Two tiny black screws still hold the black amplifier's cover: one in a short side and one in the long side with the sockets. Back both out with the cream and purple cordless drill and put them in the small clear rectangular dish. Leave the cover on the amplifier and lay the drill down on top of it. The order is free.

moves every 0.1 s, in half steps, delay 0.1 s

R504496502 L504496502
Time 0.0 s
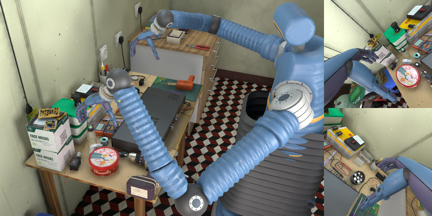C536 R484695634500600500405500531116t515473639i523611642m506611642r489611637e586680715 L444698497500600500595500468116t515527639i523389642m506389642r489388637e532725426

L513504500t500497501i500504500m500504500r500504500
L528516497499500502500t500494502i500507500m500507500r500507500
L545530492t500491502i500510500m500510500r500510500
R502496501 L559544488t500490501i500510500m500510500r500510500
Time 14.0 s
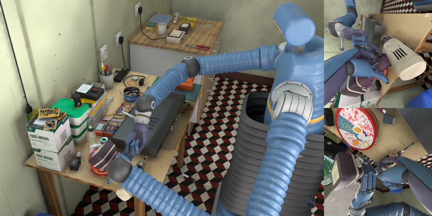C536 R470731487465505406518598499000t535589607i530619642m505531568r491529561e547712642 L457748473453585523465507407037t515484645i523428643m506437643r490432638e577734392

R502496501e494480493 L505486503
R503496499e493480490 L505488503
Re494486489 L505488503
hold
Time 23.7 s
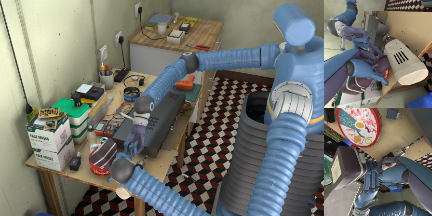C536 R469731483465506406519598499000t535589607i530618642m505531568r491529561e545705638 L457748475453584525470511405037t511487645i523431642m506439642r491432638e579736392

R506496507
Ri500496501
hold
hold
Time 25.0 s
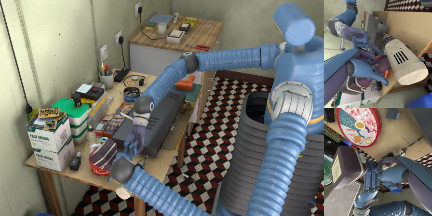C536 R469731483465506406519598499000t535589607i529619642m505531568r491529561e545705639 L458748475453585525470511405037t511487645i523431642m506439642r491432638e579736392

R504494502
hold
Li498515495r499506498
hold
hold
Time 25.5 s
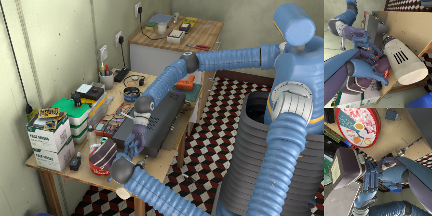C536 R469731484465505406519598499000t535589607i530618642m505531568r491529561e545705640 L458748475453585525470511405037t511486645i523431642m506438642r491432638e579736392

R503494503
R505496504 L505490503502500496500
R504496506
R504496506i500497501
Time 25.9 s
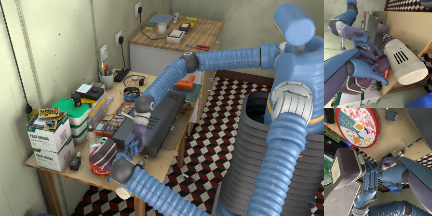C536 R469731484465505406518598499000t535589607i530617642m505531568r491529561e545705640 L458748475453585525470511405037t511486645i523430642m506438642r491432638e579736392

R506494507
R508492512i501500500 L505488503
R510486520i500503499
R512474527
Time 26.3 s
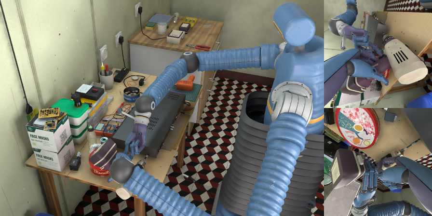C536 R470731486465505406518598498000t535589607i530615643m505531568r491529561e545706642 L458749475453585525470511405037t511486645i523430642m506438642r491432638e579736392

R514462533
R512452532
R512448526i500501500 Lt502469499
R510458516
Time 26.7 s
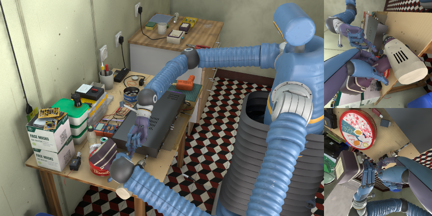C536 R472725492465505406518598498000t535589607i530618642m505531568r491529561e546702648 L458748475453585525470511405037t511486645i523430642m506438642r491432638e579736392

R505476509
hold
hold
hold
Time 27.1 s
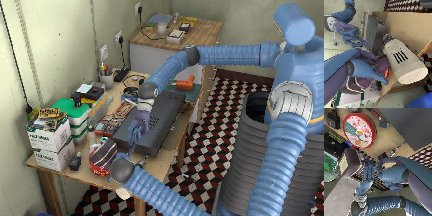C536 R473720494465505406518598498000t535589607i530619642m505531568r491529561e546700650 L457748475453585525470511405036t511485646i523430642m506438642r491432638e579736392

hold
Rt500492510i499499500m500499505
R504496502t497464530i497496500m500500526r500500501
Rt488419537i495494500m500532563r500501505
Rt485412523i496495500m501566564r500502507
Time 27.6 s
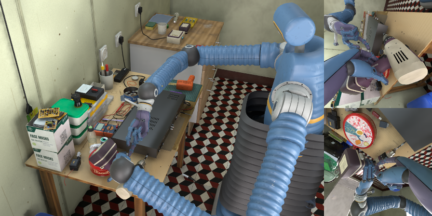C536 R473720494465505406518598498000t534566630i527615642m505529587r491529562e546700650 L457748475453585525470511405036t511485646i523430642m506438642r491432638e579736392

Rt485431503m501575540r500502507
Rt491460493i499499500m501547510
Rt495479494m500520500r500501502
hold
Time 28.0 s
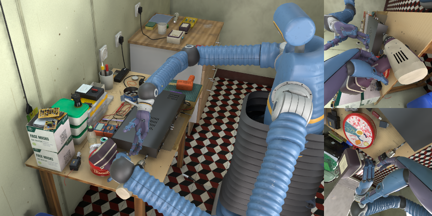C536 R473720494465505406518598498115t517479641i524611642m506607643r491531570e546700650 L457748475453585525470511405036t511485646i523430642m506438642r491432638e579736392

R504492502t499503501i500498500m500499500
R507478510t500509502i500495500m500493500
R509460519t500512502i500492500m500490500 L506488501
R511448525t500510503i500491500m500490500
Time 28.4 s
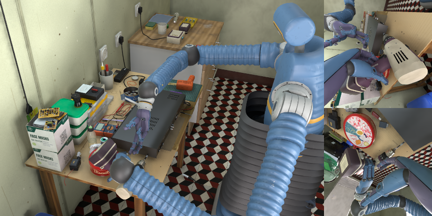C536 R473717495465505406518598498111t515480641i524607642m506605642r491531570e547699651 L457749475453585525470511405036t511485646i523430642m506438642r491432638e579736392

R511448523t500510502i500490500m500490500 L506488501503500499500
R508464517t500511500i500490500m500490500
Rt499510499i500490500m500489500
Rt499500498i500490500m500489500
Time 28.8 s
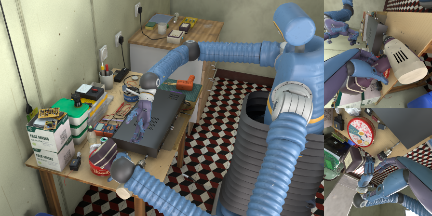C536 R474710499465505406518598498082t515496643i524594642m506591642r491531570e547695655 L458748474453585525469510405035t511484646i523430642m506438642r491432638e579736392

R503496499t500500499i500489500m500489500
Rt500505498i500489500m500490500 Lt501471498i499517494m500509495
Rt501509500i500489500m500490500
Rt500508501i500490500m500490500
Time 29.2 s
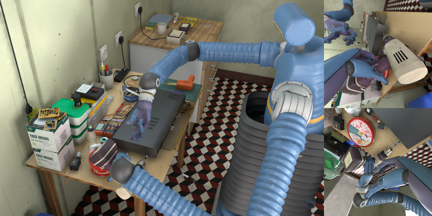C536 R474710498465505406518598498065t515498643i524580642m506577642r491531570e547695655 L458748474453585525469510405036t511485645i523430642m506438642r491432638e579736392

Rt500508501i500490500m500489500
R504494502498500499500t500509501i500490500m500489500
R504492500496500498500t500510501i500489500m500495500e497502492
R504488500493500497500t500511501i500494500m500495500e497502492
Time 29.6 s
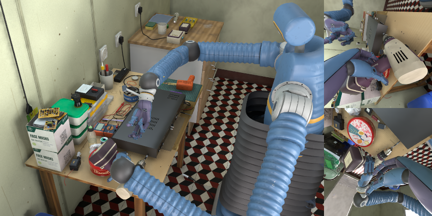C536 R474709498465504406519598497041t515509644i524566642m506563642r491531570e547695655 L458748474452585525470510405037t511486645i523430642m506438642r491432638e579736392

R504484500490500493500t500511500i500495500e499506493
R503480499488500492500t500503500i500498500m500499500e501512494
R503478497485500491500t500508501i499493498m500494498r500500498e499512493
R503476497481500489500t500502500i500499500m500499500r500500501e500516496
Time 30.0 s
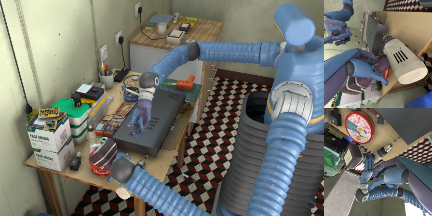C536 R475707498465499406523597490026t515519645i524559642m506560642r491531570e547695656 L458748474452584524470510405037t511486645i523430642m506438642r491432638e579736392

R502470501477502487500t500504499r500500501e501516498
R498464504474504484500t500500499i500501500m500501500r500500501e503518499
R496460505471504482500t500511500i499495498m500495498r500500497e503520499
R492458507469506481500t500501500i500501500m500501500r500500499e503520499
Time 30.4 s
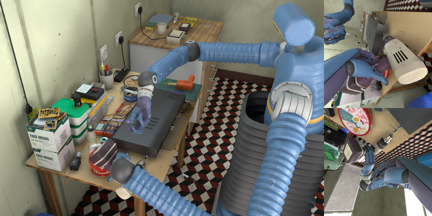C536 R474700498463487408533591474019t515524644i523558642m506558642r491531571e548696657 L458748474452584525470510405037t511486645i523430642m506438642r491432638e579736392

R486454511467508480500t500499500r500500501e503520499
R481448518465508480500e504520500
R477446522464510479500e503520499
R470444526464514477500t500499500e504520502
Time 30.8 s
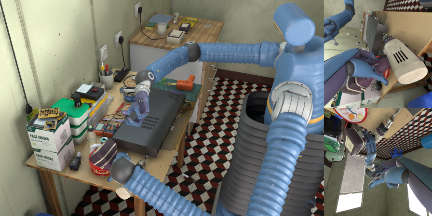C536 R470690501455472415543576452019t515525644i524559642m506559642r491531571e549698659 L458748474452584524470510405037t511486645i523430642m506438642r491432638e579736392

R465446532463516474500e504520502
R459446541462518473500e505518504
R453450549462520472500e505518504
R446456554463522470500e505520504
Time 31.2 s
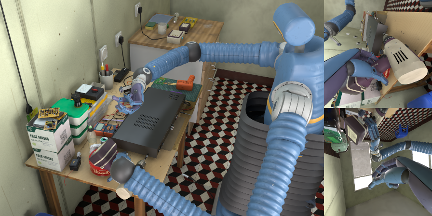C536 R460680509439461431548551429020t515524644i524559642m506559642r491531571e550700662 L458748474452584525470510405037t511486645i523430642m506438642r491432638e579736392

R442462559465524466500e505520503
R438472566466526464500e505518504
R438482573467528463500e506518505
R436498576470528460500e506520505
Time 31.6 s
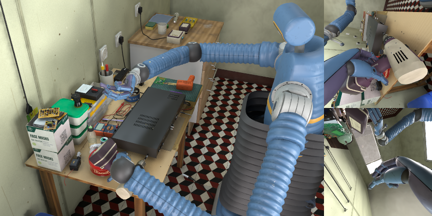C536 R446673522419464453543520412020t515524644i524559642m506559642r491531571e552702665 L458748474452584525470510405037t511486645i523430642m506438642r491432638e579736392

R439506575473528459500
R444518578474528455500e506516507
R449528578477526454500e506514507
R453536582481526451500e507510510
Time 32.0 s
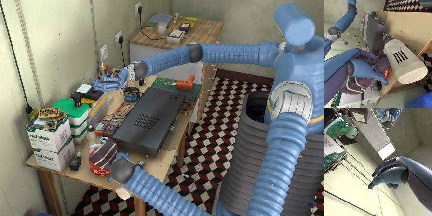C536 R432678540404485476526491404020t515524644i524559642m506559642r491531571e554704669 L458749474453585525470510405037t511486645i523430642m506438642r491432638e579736392

R458538586482526452500e506506511 Lt502469499r499507497
R464538591485526451500e508500517
R470540598488524450500e509496519
R481534599490522449500e510490522
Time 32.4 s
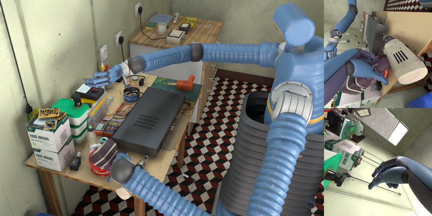C536 R423689559402518494502474403020t515524644i524559642m506559642r491531571e556705673 L458749474453585525470510405036t511485646i523430642m506438642r491432637e579736392

R494536594493518448500e510490522
R507536585492514450500e510488522
R518532576492510450500e510488522
R525528569493506453500e509488519
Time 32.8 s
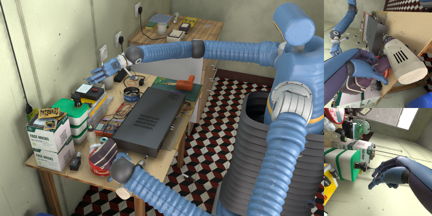C536 R423699578414551502480472406020t515524644i524559642m506559642r491531571e560703680 L458748474453585525470510405036t511485646i523430642m506438642r491432637e579736392

R534526560492502455500e508490517
R540516552493498457500e508490517
R546514548493496457500
R547514550494494460500
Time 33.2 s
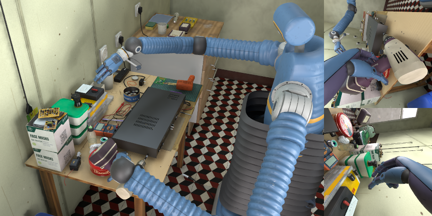C536 R431706590435576500471475408020t515524644i524559642m506559642r491531571e563701686 L458748474453585525470510405036t511485646i523430642m506438642r491432637e579736392

R546512568496494461500
R542516586499494464500
R537522601502496468500
R532526607502496472500e520514523
